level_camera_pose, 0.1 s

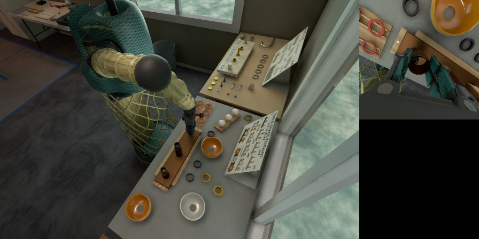R -19 995 674, 1 100 -1, -24 -1 -97, 43. Base. Camera 1144, -8 80 60, 100 10 0
R495749419501600499476499403043 B500500500

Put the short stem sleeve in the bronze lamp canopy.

R494749423501600499476499403033
